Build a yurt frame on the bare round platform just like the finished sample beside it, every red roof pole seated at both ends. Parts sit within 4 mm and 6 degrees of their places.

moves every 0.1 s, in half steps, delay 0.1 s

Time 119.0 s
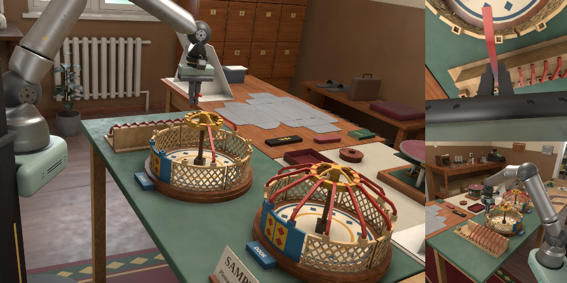C523 R497612579500600501404500473006e416517563

R508526438
R502532476498502500500
R500524498
hold
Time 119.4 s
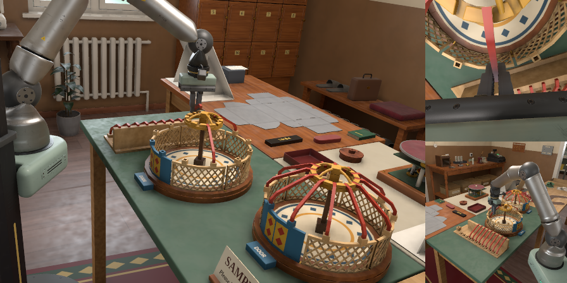C523 R498618571500600500403500476006e418518562

R500500500
hold
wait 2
R500502500
R500506500
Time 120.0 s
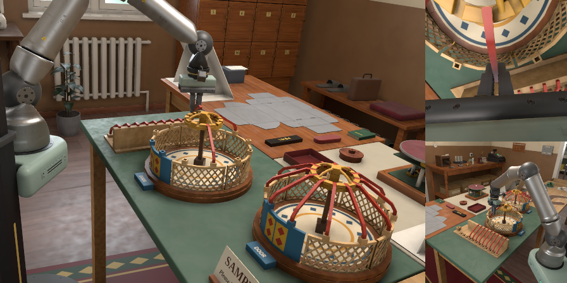C523 R498618571500600500403500476006e418518562

R500510500
R500510500
R500510500
R500510500
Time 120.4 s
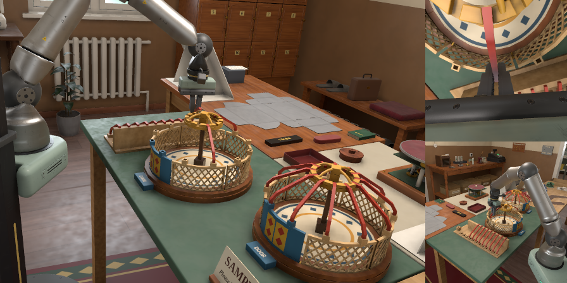C523 R498620571500600500403500476006e419518562

R500510500
R500510500
R500510500
hold
